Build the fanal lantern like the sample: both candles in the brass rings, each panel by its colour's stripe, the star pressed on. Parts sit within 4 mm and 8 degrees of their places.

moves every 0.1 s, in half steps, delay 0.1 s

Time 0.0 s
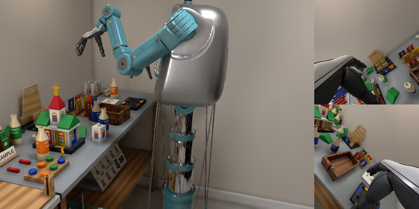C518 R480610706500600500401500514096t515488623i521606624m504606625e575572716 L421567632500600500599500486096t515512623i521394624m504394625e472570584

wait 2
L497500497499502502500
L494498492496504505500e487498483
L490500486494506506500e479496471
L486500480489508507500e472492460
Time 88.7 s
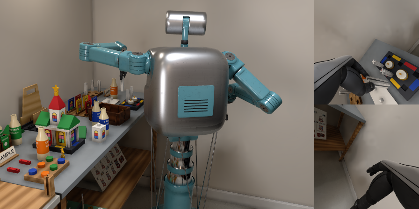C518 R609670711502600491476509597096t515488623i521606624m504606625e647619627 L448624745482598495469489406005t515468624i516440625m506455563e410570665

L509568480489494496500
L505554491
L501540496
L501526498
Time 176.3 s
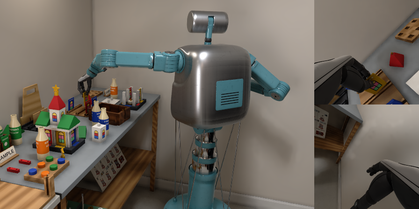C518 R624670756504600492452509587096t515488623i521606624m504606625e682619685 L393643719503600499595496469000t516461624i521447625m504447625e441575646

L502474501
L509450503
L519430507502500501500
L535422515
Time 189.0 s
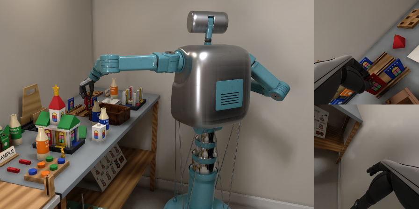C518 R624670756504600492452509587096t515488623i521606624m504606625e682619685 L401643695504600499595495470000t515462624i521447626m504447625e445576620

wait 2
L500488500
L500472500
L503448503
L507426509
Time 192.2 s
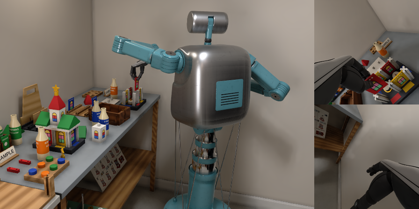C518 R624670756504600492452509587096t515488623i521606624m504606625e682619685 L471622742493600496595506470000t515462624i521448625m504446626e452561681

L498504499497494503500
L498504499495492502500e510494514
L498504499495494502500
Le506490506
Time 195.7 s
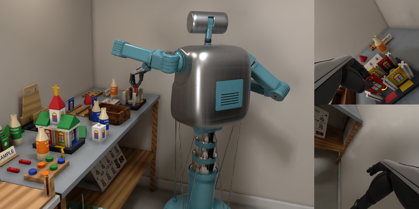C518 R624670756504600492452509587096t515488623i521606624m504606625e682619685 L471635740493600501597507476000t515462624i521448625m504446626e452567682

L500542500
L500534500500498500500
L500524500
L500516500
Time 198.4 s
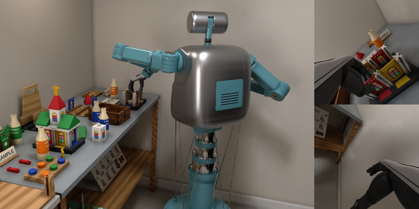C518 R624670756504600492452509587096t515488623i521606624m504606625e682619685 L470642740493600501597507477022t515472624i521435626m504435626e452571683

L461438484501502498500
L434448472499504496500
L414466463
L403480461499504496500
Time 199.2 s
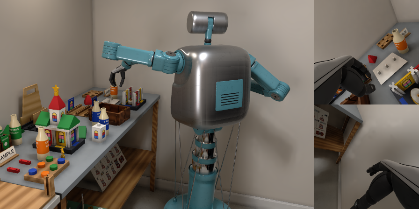C518 R624670756504600492452509587096t515488623i521606624m504606625e682620685 L439630728499600500596501473022t515472624i521435626m504435626e442566654

L402510459499504496500
L403514461499504496500
L411520464
L424526469499502497500
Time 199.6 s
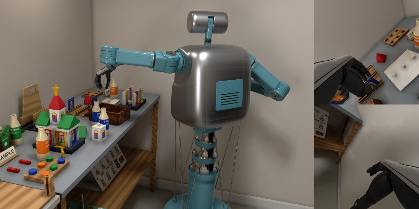C518 R624670756504600492452509587096t515488623i521606624m504606625e682619685 L416633718503600499595497470022t515472624i521435626m504435626e441570638

L443530475
L463534485
L482530491
L492522497e499500502
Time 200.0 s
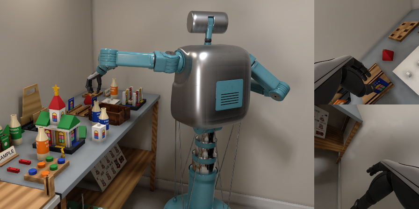C518 R624670756504600492452509587096t515488623i521606624m504606625e682619685 L408639714504600499595496469022t515472624i521435626m504435626e442572637

L498514499e500496506
hold
hold
hold
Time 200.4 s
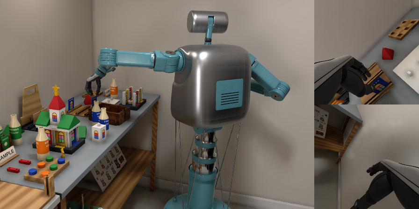C518 R624670756504600492452509587096t515488623i521606624m504606625e682619685 L407641714504600499595496469022t515472624i521435626m504435626e442572637

hold
L500510500
L499522497
L499534497502502501500
L500536500
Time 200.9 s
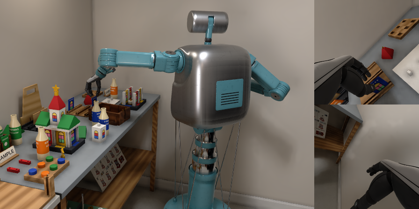C518 R624670756504600492452509587096t515488623i521606624m504606625e682619685 L407643714504600499595496469022t515472624i521435626m504435626e441573638

L500530500
L500518500
L500510500
hold
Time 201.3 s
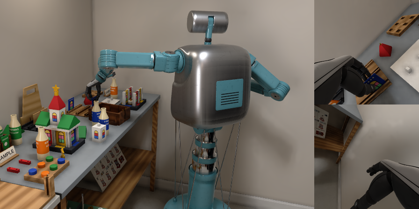C518 R624670756504600492452509587096t515488623i521606624m504606625e682619685 L407649714503600499595497468022t515472624i521435626m504435626e441575638

hold
hold
Lt500494500i500506500m501506500
hold
Lt500494500i500506500m500506500
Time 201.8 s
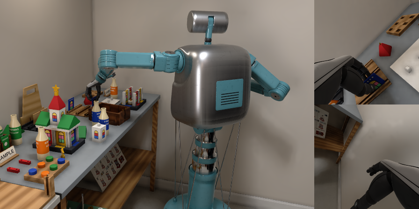C518 R624670756504600492452509587096t515488623i521606624m504606625e682619685 L407650714503600500595497468014t515468625i521438626m504439626e441575639

Lt500495500i500507500m500507500
Lt500496500i500506500m500506500
Lt500495500i500507499m500507499
Lt500495500i500506499m500506499
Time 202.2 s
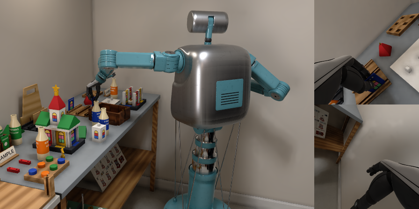C518 R624670756504600492452509587096t515488623i521606624m504606625e682619685 L407650714503600500595497468002t515463625i521445626m504446626e441575639

Lt500499499i500502499m500502499
Lt500495498i499503499
Lt501490496i499505498m500502498
Lt501488496i499506497m500503498
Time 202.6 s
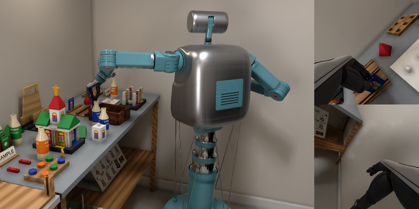C518 R624670756504600492452509587096t515488623i521606624m504606625e682619685 L407650714503600500595497468001t515463624i521447626m504447626e441575639

Li500507497
L502496501
L500492500m500504499
L500482500
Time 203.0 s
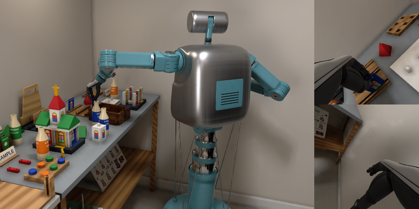C518 R624670756504600492452509587096t515488623i521606624m504606625e682619685 L407649714503600499595497468000t515462624i522447625m504447625e441575638

L500474500
L500472500
L498476499
L497484501
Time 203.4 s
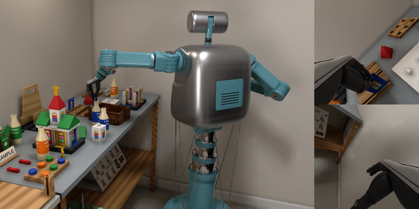C518 R624670756504600492452509587096t515488623i521606624m504606625e682619685 L407644714503600500595497468000t515462624i522447625m504447626e441573637

L500492500
L500498500
hold
hold
L500488500
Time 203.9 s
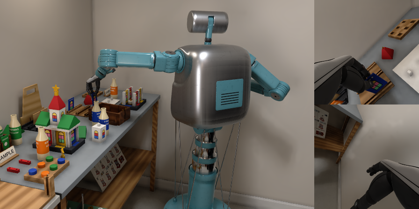C518 R624670756504600492452509587096t515488623i521606624m504606625e682619685 L407643714503600500595497468000t515462624i522447625m504447626e442573637

L502472501
L508448507500506500500
L514430514500514500500
L524426521500524500500
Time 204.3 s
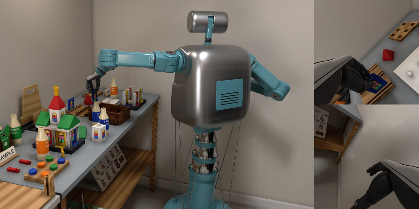C518 R624670756504600492452509587096t515488623i521606624m504606625e682619685 L408635715503600499594497466000t515462624i522447625m504447626e442571635

Re500502500 L532432529502532501500e502478494
L541442534502536501500
L544454537502536501500
L545466540503536499500
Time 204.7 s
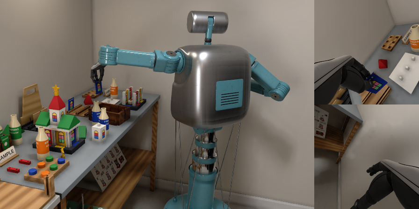C518 R624670756504600492452509587096t515488623i521606624m504606625e682619685 L414622720503600500585498448000t515462624i522447625m504447626e442568634

L545476540503536499500
L545482540502538501500
L545486540502538501500
L543488539503536499500
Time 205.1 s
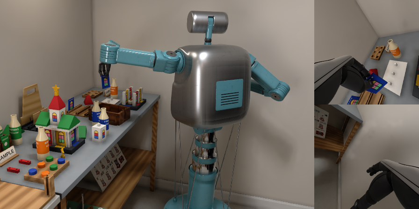C518 R624670756504600492452509587096t515488623i521606624m504606625e682619685 L424617729502600500568499427000t515462624i522447625m504447626e442567637

L543492539503536499500m501504497
L543496539503536499500e502488524
L545498540503536499500
L543498539503536499500
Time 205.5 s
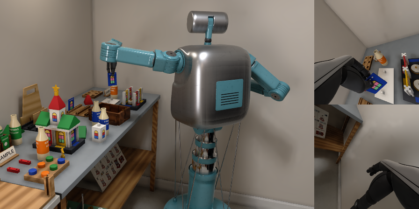C518 R623670756504600492452509587096t515488623i521606624m504606625e682620685 L434615737503600501545500411000t515462624i522447625m504447625e442565642

L546500538503536499500
L545500540503536499500
L546500542503536499500
L548502543503538499500
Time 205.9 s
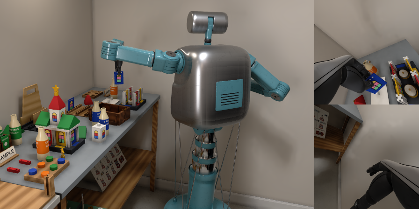C518 R624670756504600492452509587096t515488623i521606624m504606625e682620685 L443615745504600502520501402000t515462624i522447625m504447625e442564648

L550504544503538499500
L553506547503536499500
L558508551503536499500e511504559
L560512553501532498500e514506560
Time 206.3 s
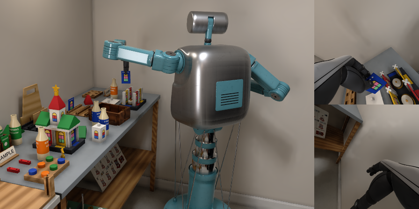C518 R624670756504600492452509587096t515488623i521606624m504606625e682620685 L456616756505600502489503401000t515462624i522447625m504447625e444565662

L558516551501528498500e517506559
L549520541501518498500
L534522529
L519520518
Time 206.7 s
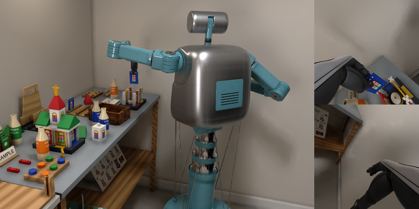C518 R624670756504600492452509587096t515488623i521606624m504606625e682619685 L467619766507600501472503404000t515462624i522447625m504447625e447567673

L508518507
hold
hold
L500500500
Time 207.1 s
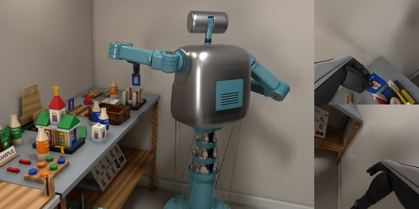C518 R624670756504600492452509587096t515488623i521606624m504606625e682619685 L469622768507600501473503404000t515462624i522447625m504447625e447568674

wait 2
L500504500499498497500
L499506502498498495500
L499508502
L500510500
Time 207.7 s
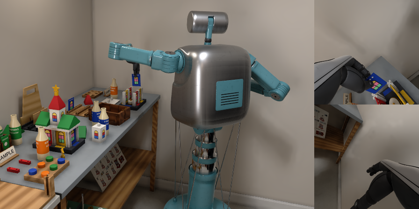C518 R624670756504600492452509587096t515488623i521606624m504606625e682619685 L469623768509600500474503404000t515462624i522447625m504447625e448569674

L498510499
L498508499
L496504501
L496502501
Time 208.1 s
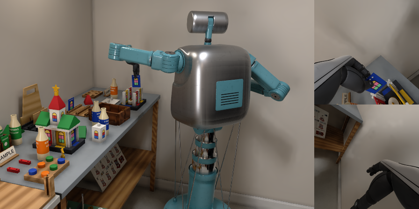C518 R624670756504600492452509587096t515488623i521606624m504606625e682619685 L469625768509600500474503404000t515462624i522447625m504447625e447570674

L500504500501500504500
L506508500501500509500
L510508497503500510500m500503499
L511506498503500510500
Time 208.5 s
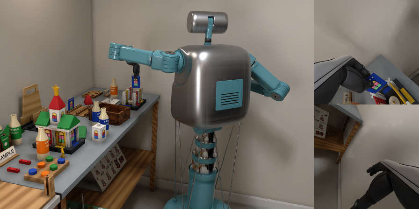C518 R624670756504600492452509587096t515488623i521606624m504606625e682619685 L469626768504600501473502404000t515462624i522447625m504447625e448569674

L507504498502500507500
L504502499
hold
hold
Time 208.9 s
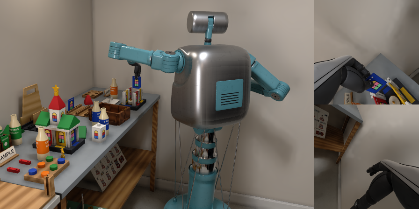C518 R624670756504600492452509587096t515488623i521606624m504606625e682619685 L470627767501600502473502404000t515462624i522447625m504447625e448568674

L500508500
L500518500
L501530498502500501500
L499538497e499510502
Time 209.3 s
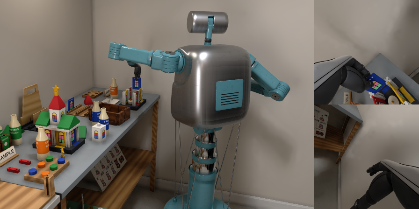C518 R624670756504600492452509587096t515488623i521606624m504606625e682619685 L470630767501600503473503404000t515462624i522447625m504447625e447570674

L499542497501500503500
L500542500
L500544500
L500542500502500501500
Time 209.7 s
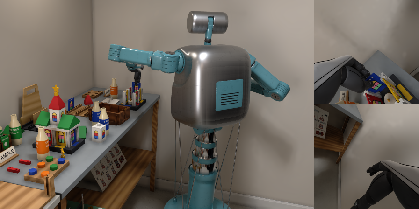C518 R624670756504600492452509587096t515488623i521606624m504606625e682620685 L470638767500600503473503404000t515462624i522447625m504447625e448572675

L500534500
L501524498
L500516500
L500514500
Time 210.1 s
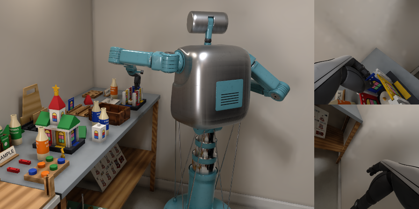C518 R624670756504600492452509587096t515488623i521606624m504606625e682620685 L470645767499600504473504404000t515462624i522447625m504447625e448576675

hold
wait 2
Lt501494498i499503499m500502499
Lt500499500i500501500m500501500
Lt500501500i500499500m500499500
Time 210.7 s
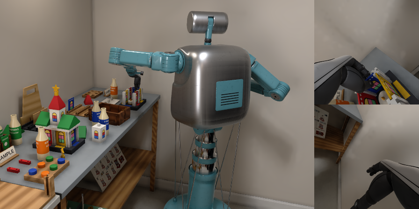C518 R624670756504600492452509587096t515488623i521606624m504606625e682620685 L470646767499600504473504404001t515462624i522446626m504446626e448577676

Lt500502500i500498500m500498500
Lt500502500i500498500m500497500
Lt500503500i500497500m500497500
Lt500508500i500491500m500490500
Li500491500
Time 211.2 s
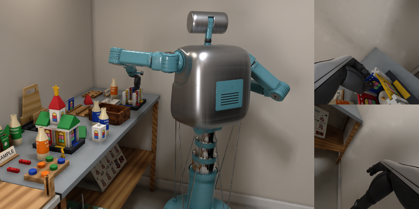C518 R624670756504600492452509587096t515488623i521606624m504606625e682620685 L470646767499600504473504404006t515464624i522444625m504443626e448577676

hold
hold
hold
hold
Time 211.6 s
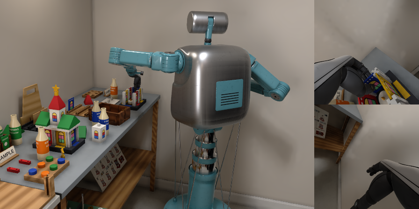C518 R624670756504600492452509587096t515488623i521606624m504606625e682620685 L470646767499600504473504404021t515471624i522435625m504435626e448577676

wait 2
L498492499
L499480497
L488462492500498500500
L471442481500492500500e489466471
L452434468500482500500
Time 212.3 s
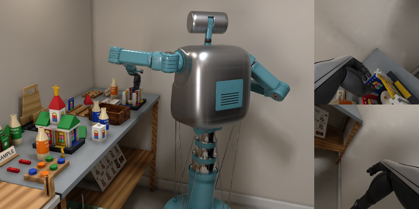C518 R624670756504600492452509587096t515488623i521606624m504606625e682620685 L469642766499600504474504404022t515471624i522435625m504435626e447575674

L433440455500472500500
L422456446500466500500
L418468445500464500500
L420478446498462499500
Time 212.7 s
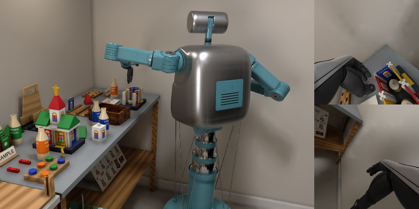C518 R624670756504600492452509587096t515488623i521606624m504606625e682619685 L456630758498600504492504400022t515471624i522435625m504435626e443568662

L423484449498462499500e494490447
L425488450500462500500
L426492450500462500500
L428496453500462500500
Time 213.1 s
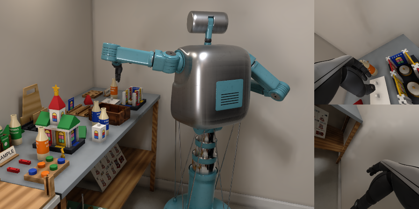C518 R624670756504600492452509587096t515488623i521606624m504606625e682619685 L439626746498600504520504402022t515471624i522435625m504435626e442567649

L429498455500462500500
L431498454500462500500
L431500454500462500500
L430500453500462500500
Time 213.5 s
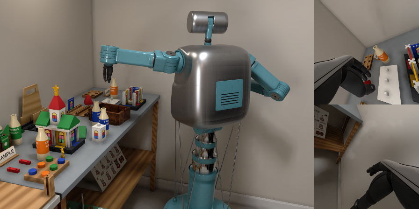C518 R624670756504600492452509587096t515488623i521606624m504606625e682619685 L424625736498600503547504412022t515471624i522435625m504435626e441569641

L430502453500462500500e501502479
L430504452499462502500e500496481
L428506451499462502500
L425508450500462500500
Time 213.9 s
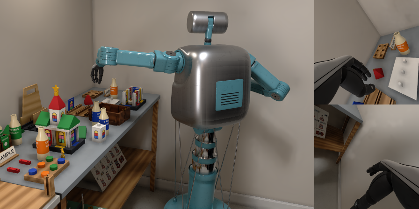C518 R624670756504600492452509587096t515488623i521606624m504606625e682619685 L409625726497600503569504428022t515471624i522435625m504435626e442569636

L421510448502462501500
L418516445502462501500
L414524444499464502500
L420532446499468502500
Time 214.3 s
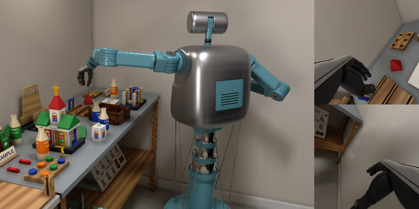C518 R624670756504600492452509587096t515488623i521606624m504606625e682620685 L392628715496600503587505450022t515471624i522435625m504435626e442571634

L430538453500474500500
L447542464500482500500e499504515
L468542478
L483534489
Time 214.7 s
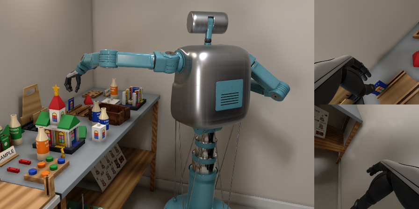C518 R624670756504600492452509587096t515488623i521606624m504606625e682619685 L377636705496600502595504468022t515471624i522435625m504435626e441573636

L493526495
L498514499
hold
hold
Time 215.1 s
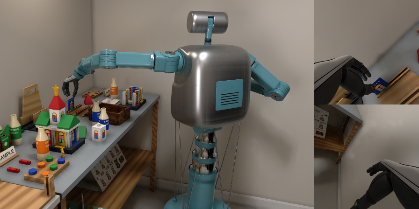C518 R624670756504600492452509587096t515488623i521606624m504606625e682619685 L374641704496600501595505469022t515471624i522435625m504435626e441574638

hold
L500510500
L500522500
L499532502
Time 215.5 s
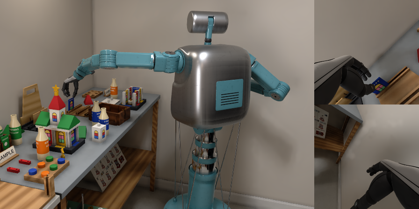C518 R624670756504600492452509587096t515488623i521606624m504606625e682619685 L374643704496600501595505469022t515471624i522435625m504435626e441575639

L499536502
L500530500
L501518498500498500500
L500508500
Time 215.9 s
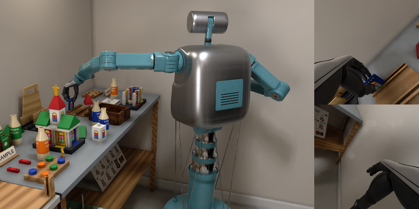C518 R624670756504600492452509587096t515488623i521606624m504606625e682619685 L374650704496600501595505469022t515471624i522435625m504435626e441577640

hold
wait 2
Lt500495500i499505500m500506500
hold
Lt500495500i500505500m500506500
